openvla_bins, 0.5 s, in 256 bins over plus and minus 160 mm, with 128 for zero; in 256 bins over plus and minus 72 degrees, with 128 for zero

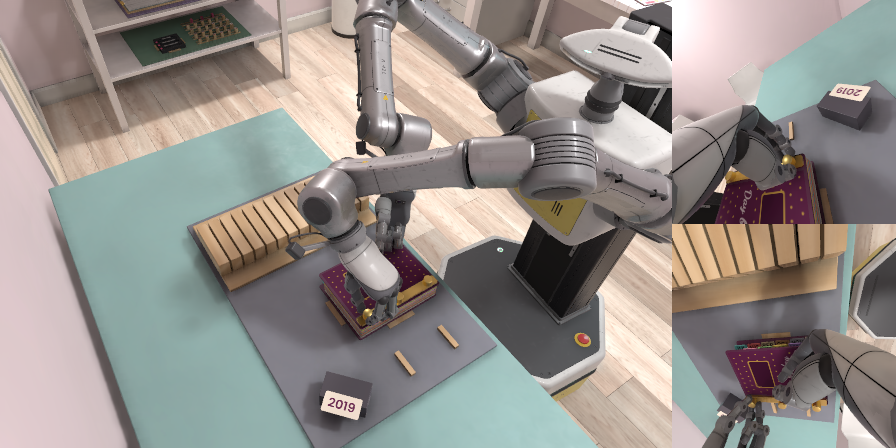R 84 51 985, -22 84 -50, 4 52 85, 0, tips 17 39 134, 17 63 135, 6 47 80, -11 43 71. L 59 157 911, 0 67 74, -78 -46 41, 10, tips 16 -35 134, 26 -61 136, 7 -60 135, -11 -43 68. Base. Camera 853, 1 -67 -75

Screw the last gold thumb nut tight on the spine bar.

128 128 128 128 128 128 3 128 128 128 128 128 128 128 128 128 128 128 128 127 129 127 128 173 178 0 128 126 127 128 130 127 128 129 127 128 127 124 128 128 128
